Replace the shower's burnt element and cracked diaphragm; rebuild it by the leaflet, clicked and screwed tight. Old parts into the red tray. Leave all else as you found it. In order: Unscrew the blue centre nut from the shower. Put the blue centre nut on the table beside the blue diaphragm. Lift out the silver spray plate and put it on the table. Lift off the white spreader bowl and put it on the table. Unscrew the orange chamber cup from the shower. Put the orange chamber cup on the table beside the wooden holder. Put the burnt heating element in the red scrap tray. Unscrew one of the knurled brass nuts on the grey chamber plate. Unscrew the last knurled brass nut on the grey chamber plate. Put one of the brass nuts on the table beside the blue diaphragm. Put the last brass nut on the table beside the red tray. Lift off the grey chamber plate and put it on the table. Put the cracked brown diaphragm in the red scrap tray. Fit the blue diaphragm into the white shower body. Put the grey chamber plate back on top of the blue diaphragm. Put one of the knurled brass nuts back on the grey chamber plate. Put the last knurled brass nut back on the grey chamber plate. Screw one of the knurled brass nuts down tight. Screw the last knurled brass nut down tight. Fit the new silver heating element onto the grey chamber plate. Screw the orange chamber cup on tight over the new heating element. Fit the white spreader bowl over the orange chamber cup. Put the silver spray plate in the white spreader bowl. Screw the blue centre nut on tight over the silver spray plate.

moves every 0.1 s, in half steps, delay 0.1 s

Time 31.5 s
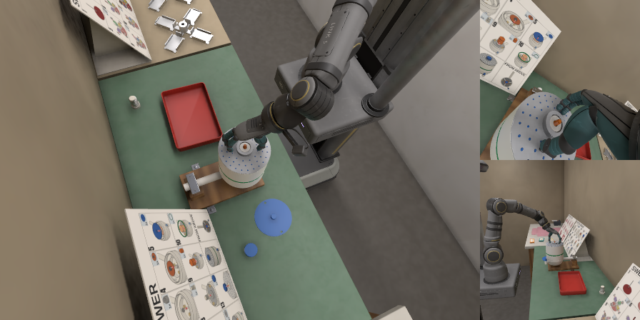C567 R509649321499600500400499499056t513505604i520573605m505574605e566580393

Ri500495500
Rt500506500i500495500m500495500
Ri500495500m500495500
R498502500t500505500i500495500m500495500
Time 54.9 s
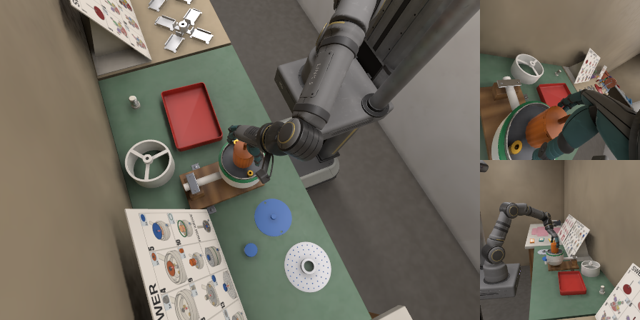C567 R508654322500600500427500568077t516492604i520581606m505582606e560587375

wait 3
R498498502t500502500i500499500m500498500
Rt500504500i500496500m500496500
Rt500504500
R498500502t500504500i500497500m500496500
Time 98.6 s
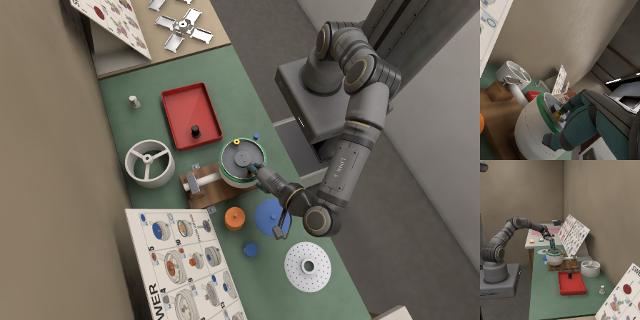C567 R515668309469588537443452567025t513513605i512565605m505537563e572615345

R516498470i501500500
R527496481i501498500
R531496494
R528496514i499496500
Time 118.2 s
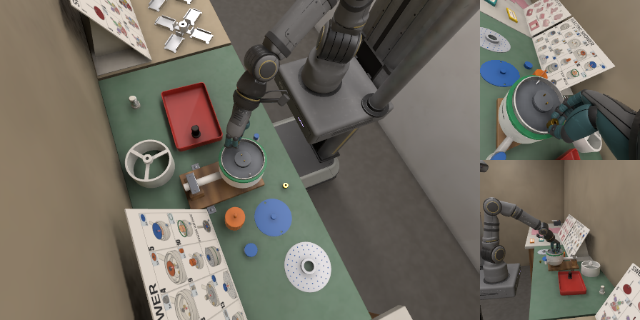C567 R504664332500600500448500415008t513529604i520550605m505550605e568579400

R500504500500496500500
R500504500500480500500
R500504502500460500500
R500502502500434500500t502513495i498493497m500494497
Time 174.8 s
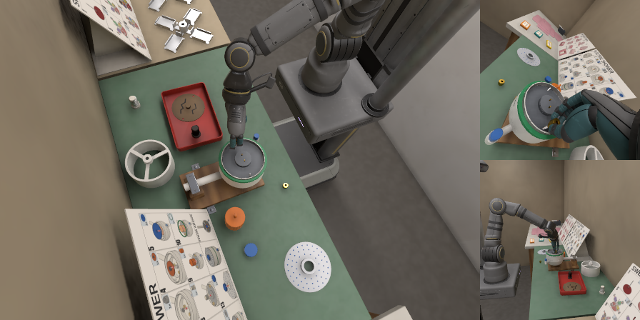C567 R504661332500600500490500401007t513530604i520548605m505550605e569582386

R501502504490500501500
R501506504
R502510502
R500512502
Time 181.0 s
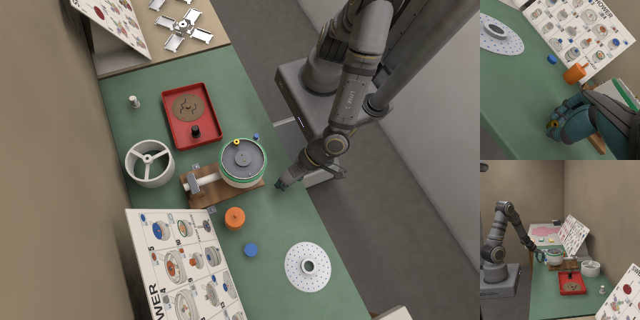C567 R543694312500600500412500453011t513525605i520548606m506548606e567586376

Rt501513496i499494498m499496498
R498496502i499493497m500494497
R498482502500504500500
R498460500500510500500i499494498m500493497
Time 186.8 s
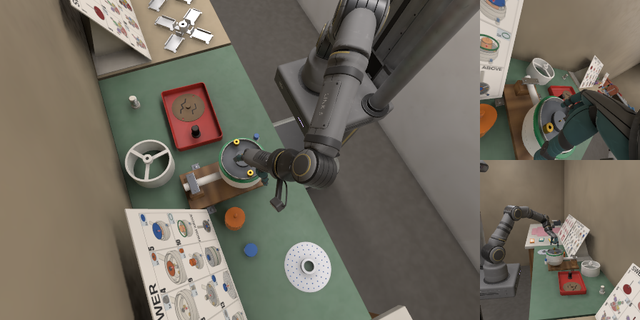C567 R513660310496600503422495562059t513491604i513588604m505537567e560592367

hold
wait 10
R500502500509504507500t500505501i500489502
R504508497518510517500t500510501i500483502
R507512495523514521500t500512501i500484501
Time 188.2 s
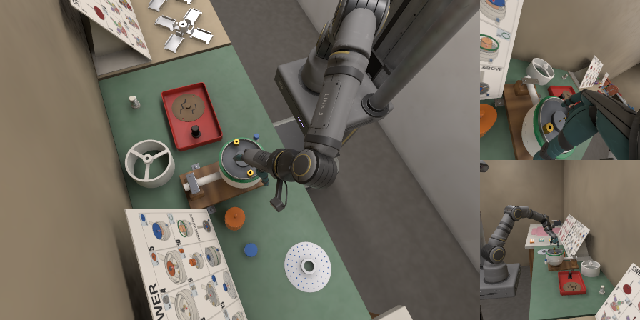C567 R513660310495600504422494563058t513491604i513586604m505537563e560593366

R507514495525516524500t500512500i500488500
R504512497523514523500t500511500i500496500
R504514497523514523500t500511500i500495500
R504514497521512523500t500503500i500495500m500500499
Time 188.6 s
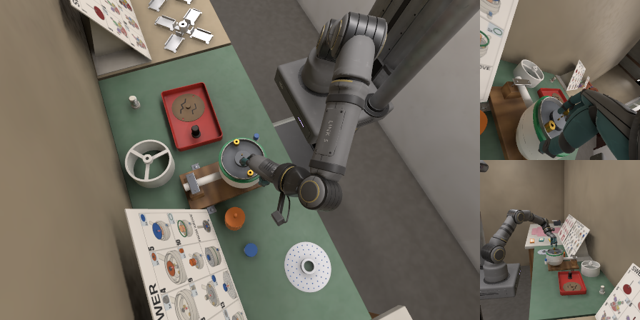C567 R514662310483596520431474567035t513506605i513569605m505537563e561600357

R504516497519512523500t500499500i500498500
R503516496515510520500t500502500i500499500
R502514498512508516500t500506499i500494499
R500514500t500501500i499500500
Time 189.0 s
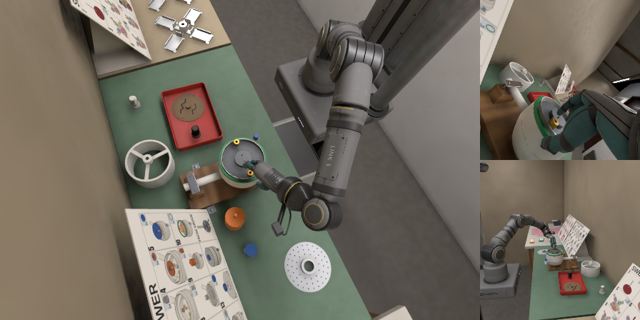C567 R515664309472590533440457568029t513509605i513566605m505537562e562609350

R500514502t500502500i500499500
R500514502i500503500
R498512502t500501500
hold
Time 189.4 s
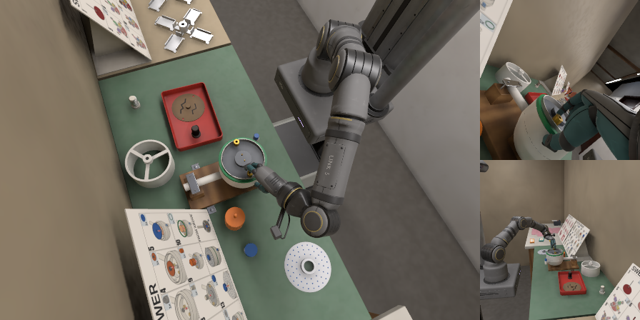C567 R515667309469588536443452567025t513513605i513564605m505537562e563612348

hold
R500500502
hold
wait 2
R510500503502500500500
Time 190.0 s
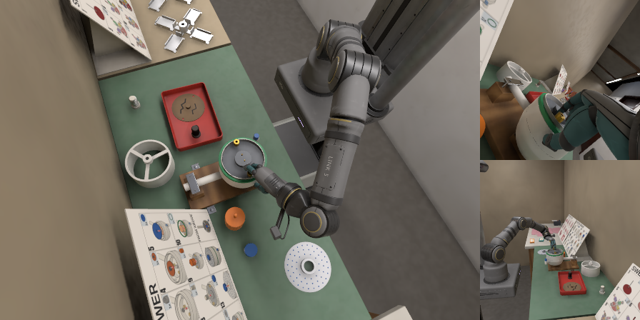C567 R515668309469588536443452567025t513513605i513565605m505537562e563612348

R522498501
R531498492
R527496479
R516498470
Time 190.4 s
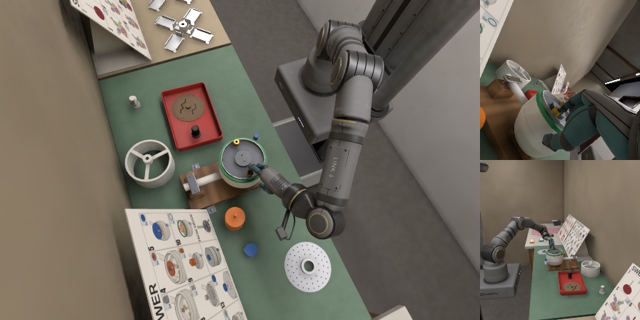C567 R518668308469588537444452567026t513513605i513567605m505537562e564612348

R500496468
R483496476i501495500
R467496488
R461500507i502498501
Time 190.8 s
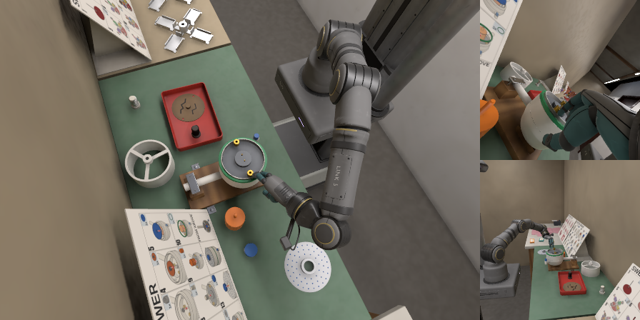C567 R519667303469588537444452567025t513513605i512564605m505537562e565618345

R467502524i501501501
R479504536i501504501
R491508539i500508501
R512502530i499508501
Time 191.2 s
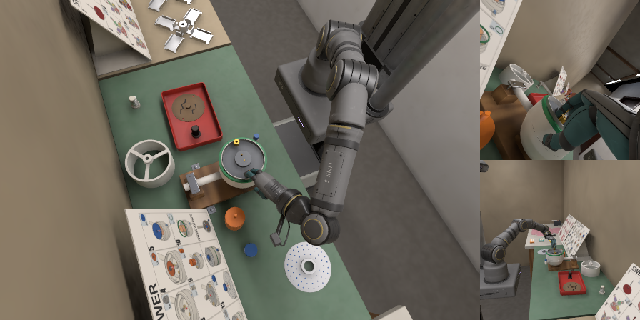C567 R514668306469587537443451567023t513513605i514561605m505537562e563616346

R526500514i499505500
R531498494i499501500
R527498479i499499499
R514496470
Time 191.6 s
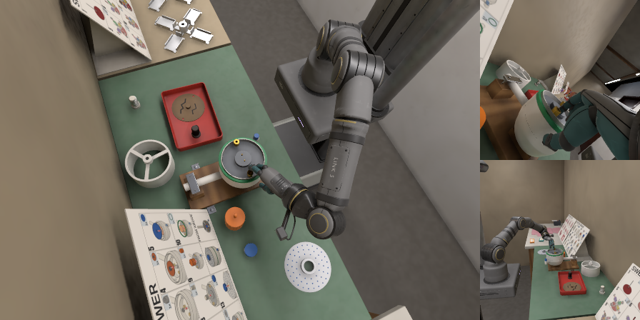C567 R519668308469588537444452567027t513513605i513568606m505537562e564612348

R500496468i501496500
R483496476i502495500
R467496488
R460500509i502498500
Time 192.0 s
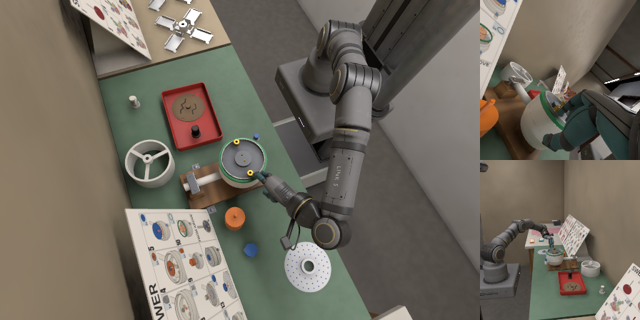C567 R519667303469588537444452567025t513513604i512565605m505537562e565618345

R467502524
R479504536i500504501
R493506537i499507501
R512502528i499507501
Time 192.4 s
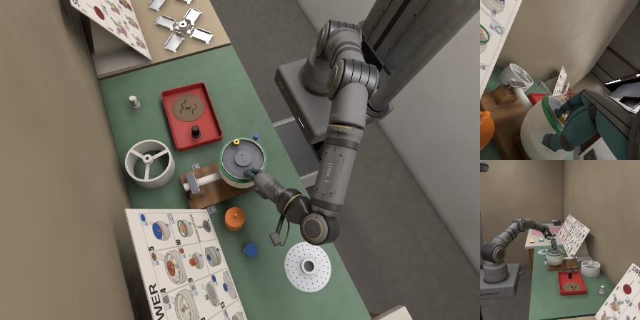C567 R514668306469587537443451567023t513513605i514560605m505537562e563616346

R526500514i499504500
R529498494i500501500
R527498479
R514496470i500498500
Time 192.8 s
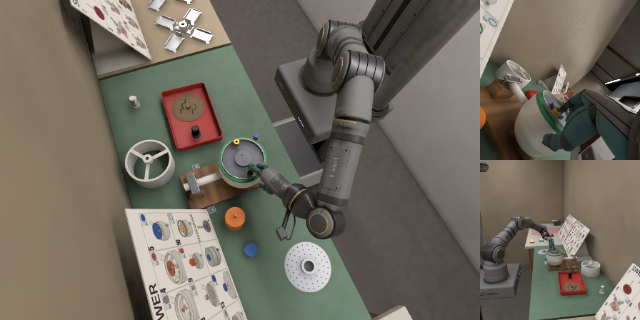C567 R518668308469588537444452567027t513513605i513569606m505537562e564612348

R502496468
R483496476i501493500
R467498488i503494500
R459502507
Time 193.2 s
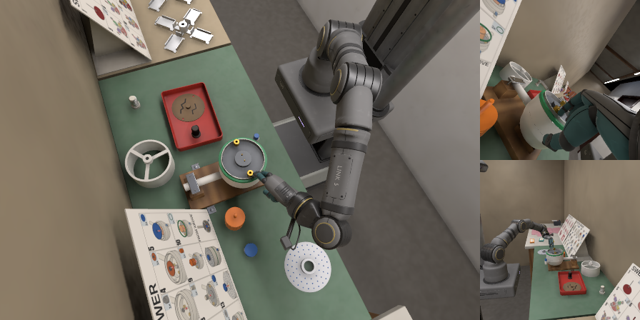C567 R519667303469588537444452567025t513513604i511565605m505537562e565618345

R465502523
R477504535
R491508539i500507501
R512502528i499507500e500468518
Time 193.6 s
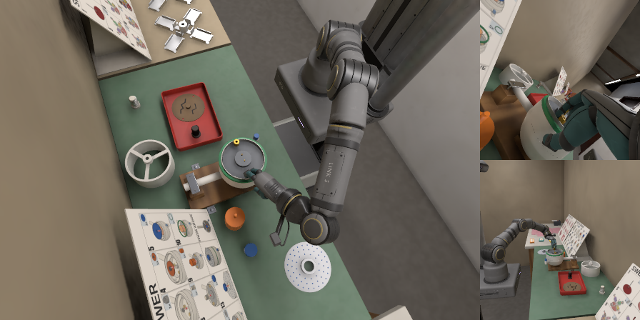C567 R514668307469587537443451567023t513513604i514560605m505537562e563616346

R526500514i499506500
R529498494i499502500
R527498479i499500500
R516496470
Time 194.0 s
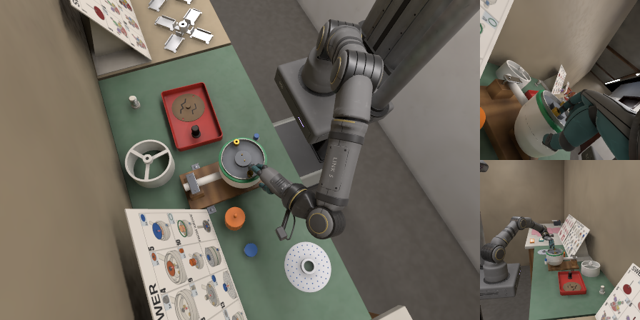C567 R518668308469588537444452567027t513513605i513569605m505537562e564612348

R502496468i500495500
R483496476
R467498488i503495500
R459502507i502497500
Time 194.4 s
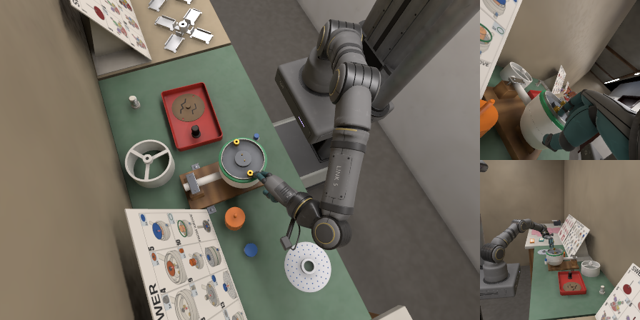C567 R519667303469588537444452567025t513513604i512565605m505537562e564618345

R465502523
R479504536i501504501
R493508539i500507501
R512502530i499507501
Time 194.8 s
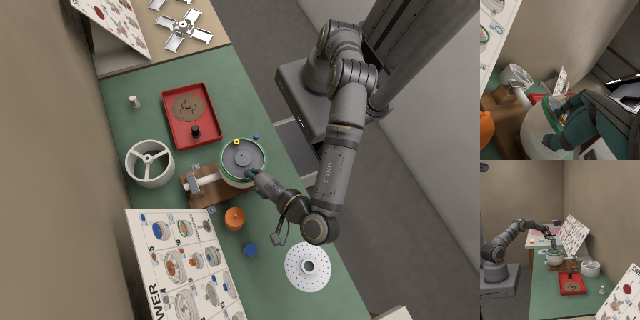C567 R514668307469587537443452567023t513513605i514561605m505537562e562616346

R524500513i499504500
R529498494i499501500
R527498479
R516496470
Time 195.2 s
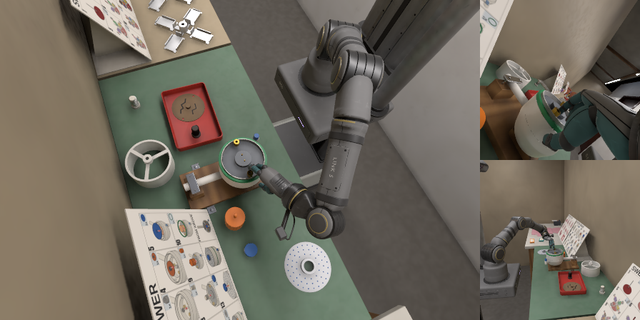C567 R518668308469588537444452567027t513513605i513568606m505537562e564612348

R502496468i500497500
R483496476i501495500
R467496488i503495500
R459500507
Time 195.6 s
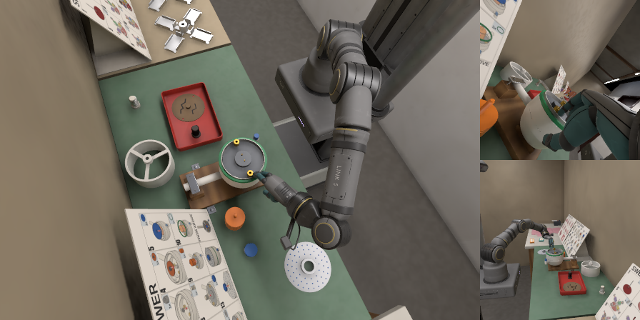C567 R519667303469588537444452567025t513513604i511565605m505537562e565618345

R465502523
R477504535i501504500
R489508539i499508501
R500502530i499508501
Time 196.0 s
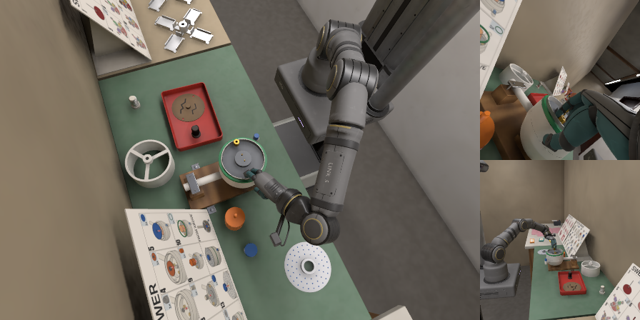C567 R514668306469587537443452567023t513513605i515561605m505537562e563616346

Ri499505500
Ri499501500
Ri499499500
R498500502
R500500502
R510500501
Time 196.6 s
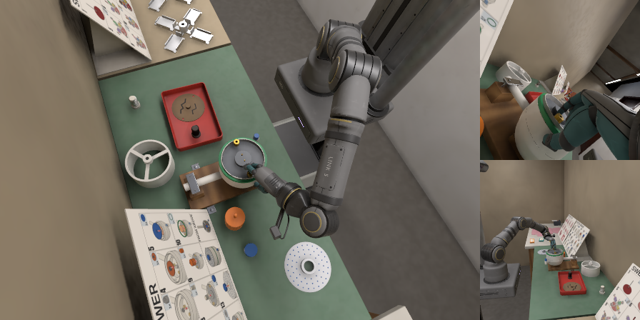C567 R514668309469588537443452567026t513513604i513566605m505537562e563612348

R522498499
R530498490
R527498479
R516498470
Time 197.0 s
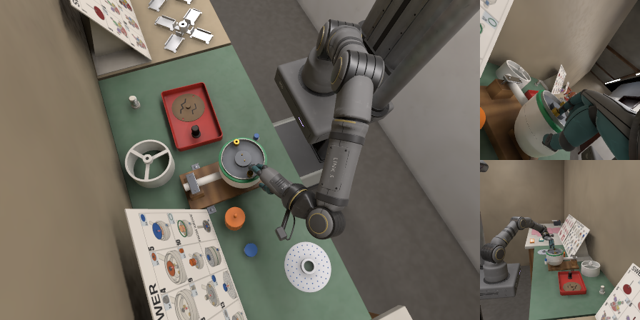C567 R518668308469588537444452567026t513513604i512567605m505537562e564612348

R502496468i501497500
R483496476i502495500
R467496488i503495500
R459500507
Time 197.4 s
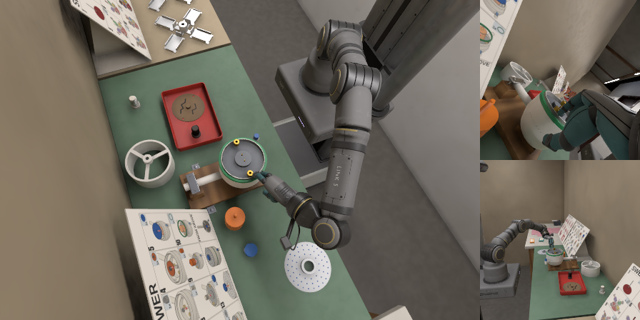C567 R519667303469588537444452567025t513513604i512564605m505537562e565618345

R467502524
R479504536i500503500
R493504537i500505501
R500502528i499506501
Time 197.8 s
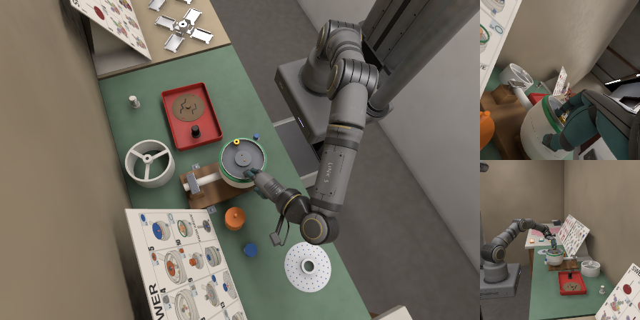C567 R514668306469587537443451567023t513513604i514561605m505537562e563616346

Ri499503500
hold
Ri499500500
R500498502
R502498502
R512498502
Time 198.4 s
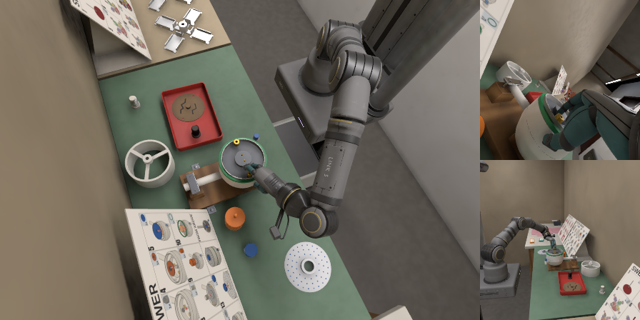C567 R514668309469588537443452567026t513513605i513566606m505537562e563612348

R524498501
R530496490
R527496479
R514496470
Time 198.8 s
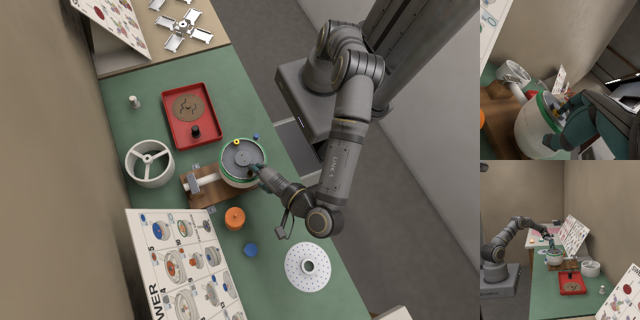C567 R518668309469588537443452567026t513513604i512566606m505537562e564612348

R500496468
R483496476i502495500
R467498488498498500500
R459502507i503497500
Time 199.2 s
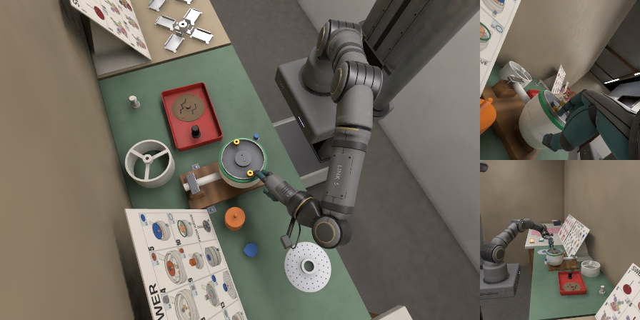C567 R520667304469588537444452567026t513513604i511567605m505537562e565618345

R467502524
R479504536i500503500e487466518
R493504537i499506500
R502504529i499506500
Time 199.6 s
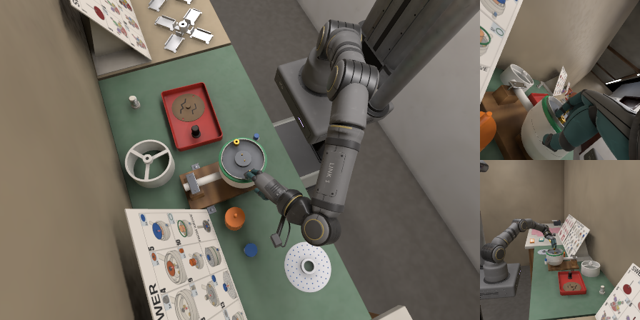C567 R514668306469588537443452567023t513513605i514560605m505537562e563615346

Ri499503500
Ri499501500
Ri499500500
hold
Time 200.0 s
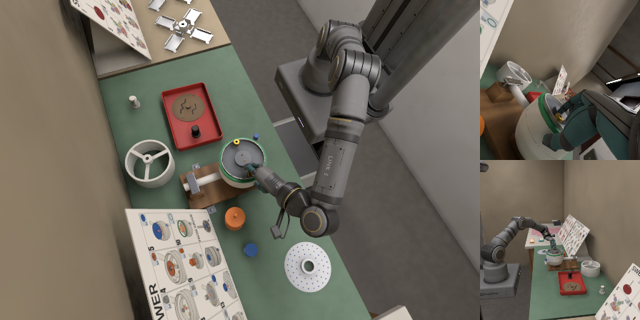C567 R515668309469588536443452567026t513513605i513566605m505537562e562612348

hold
hold
hold
hold
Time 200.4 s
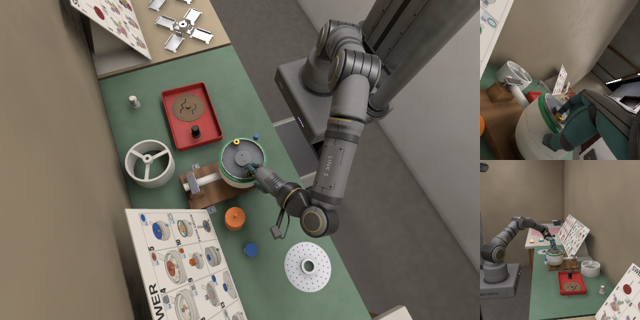C567 R515668309469588536443452567026t513513604i512566605m505537562e562612348

hold
hold
hold
hold
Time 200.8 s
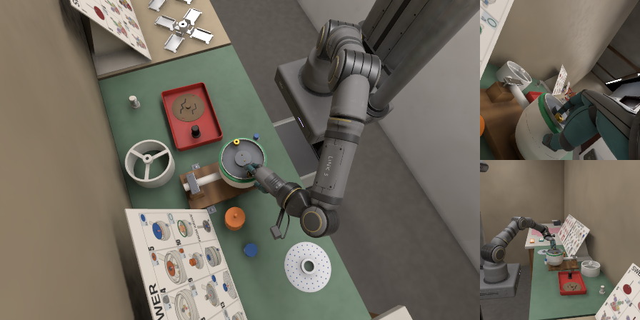C567 R515668309469588536443452567026t513513604i512566605m505537562e562612348

hold
hold
hold
hold
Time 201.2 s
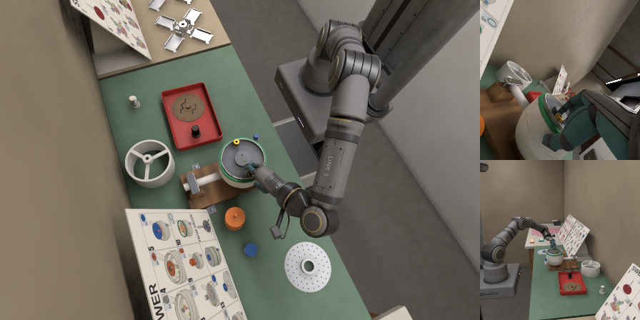C567 R515668309469588536443452567026t513513604i512566605m505537562e562612348

hold
hold
hold
hold
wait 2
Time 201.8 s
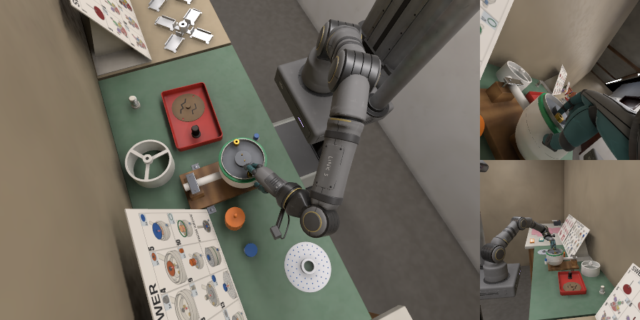C567 R515668309469588536443452567026t513513604i512566605m505537562e562612348

hold
hold
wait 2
R502498500
R506498501
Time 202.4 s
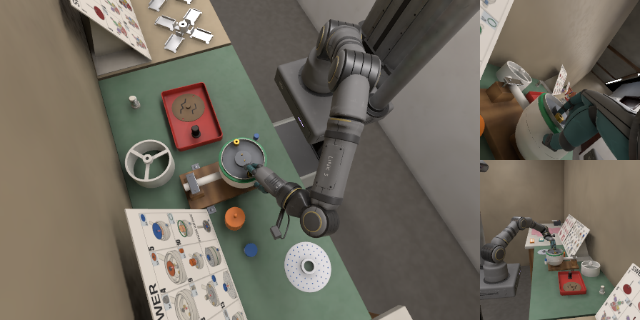C567 R515668309469588536443452567026t513513604i512566605m505537562e562612348

R510498499
R512498500
R512498500
R512498500
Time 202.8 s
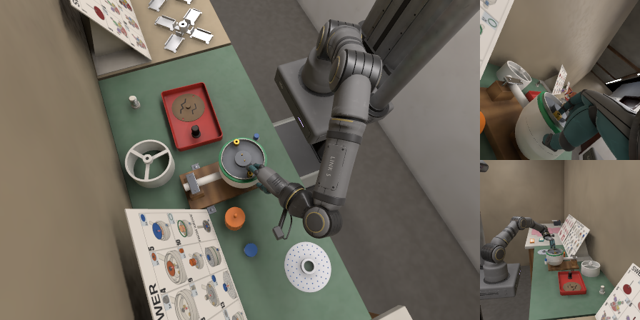C567 R516668309469588536443452567026t513513604i512566605m505537562e563612348

R511498495
R509498491i501498500
R507498491
R507498491
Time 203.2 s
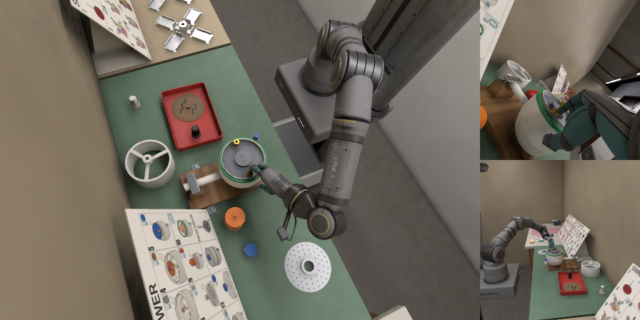C567 R518668308469588536443452567026t513513604i512567605m505537562e564612348

R508498489i501495500
R504498486i501494500
R498498486i501492500
R494498485
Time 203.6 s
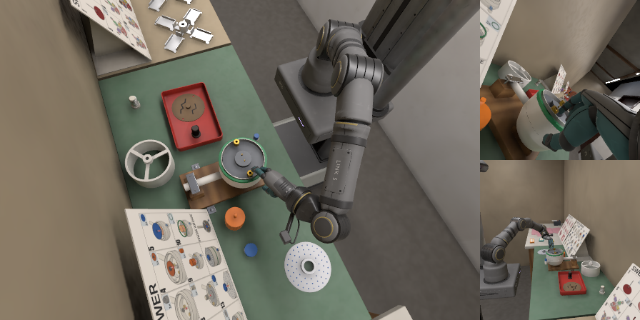C567 R520667306469588536443452567027t513513604i512569605m505537562e564614347

R492498485i503492500
R490498487i503491500
R496500501500500500500i504490500
Ri504490500
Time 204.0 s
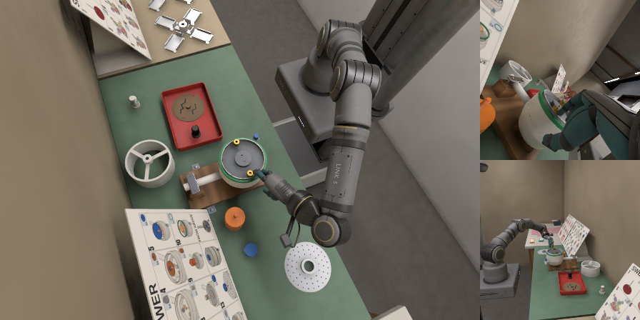C567 R520667305470588537444452568027t513513604i511569605m505537562e564617345

Ri504490499
R496502499
Ri503493499
Ri501499500
